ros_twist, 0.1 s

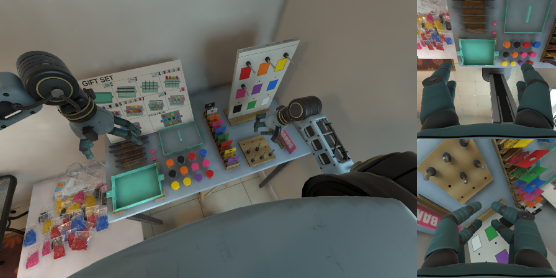R 416 -356 141, 38 17 -91, 49 80 36, 16, tips 19 -16 131, 19 16 131, -19 16 131, -19 -16 132. L 414 156 312, 0 0 -100, 0 -100 0, 112, tips 19 66 131, 19 -66 131, -19 -66 131, -19 66 131. Base. Camera 116 -22 724, 47 -16 -87, -32 -95 0

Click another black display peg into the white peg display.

right_twist: {linear: {x: -0.076, y: -0.012, z: -0.119}, angular: {x: -0.45, y: 0.86, z: 0.12}}
right_gripper: {position: 0.016}
right_thumb: {thumb_x: 0.000, thumb_y: 0.000, thumb_z: 0.000}
right_index: {index_x: 0.000, index_y: 0.000, index_z: 0.000}
right_middle: {middle_x: 0.000, middle_y: 0.000, middle_z: 0.000}
right_ring: {ring_x: 0.000, ring_y: 0.000, ring_z: 0.000}
left_twist: {linear: {x: 0.000, y: 0.000, z: 0.000}, angular: {x: 0.00, y: 0.00, z: 0.00}}
left_gripper: {position: 0.112}
left_thumb: {thumb_x: 0.000, thumb_y: 0.000, thumb_z: 0.000}
left_index: {index_x: 0.000, index_y: 0.000, index_z: 0.000}
left_middle: {middle_x: 0.000, middle_y: 0.000, middle_z: 0.000}
left_ring: {ring_x: 0.000, ring_y: 0.000, ring_z: 0.000}
cmd_vel: {linear: {x: 0.000, y: 0.000}, angular: {z: 0.00}}
